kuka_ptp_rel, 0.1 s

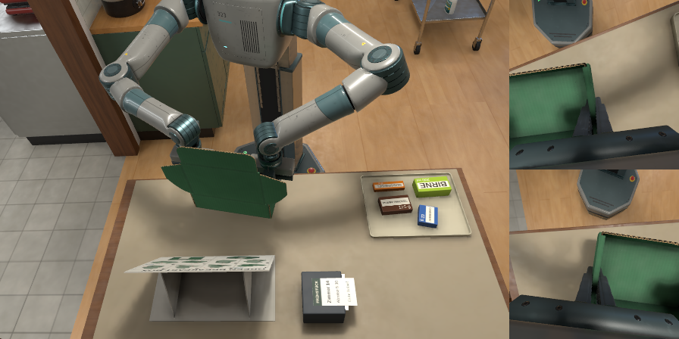R joints 84 5 -87 80 -96 91 -116, 623 71 109, -1 0 -100, -18 98 0, 9. L joints 109 48 -124 108 -84 67 -114, 579 307 108, 1 1 -100, -18 98 1, 9. Torso joints 748. Base. Camera 1229 644 1138, -54 -33 -77, -41 91 -10

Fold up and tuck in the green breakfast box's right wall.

R: PTP_REL {A1 0.04, A2 -0.31, A3 -0.06, A4 -0.21, A5 -0.02, A6 0.08, A7 0.10}
R: GRIP(7.7)
L: PTP_REL {A1 -0.02, A2 0.28, A3 -0.03, A4 0.02, A5 -0.03, A6 -0.09, A7 -0.24}
L: GRIP(0.0)
SET_base({forward -0.9, left 5.4, turn_left 0.24})
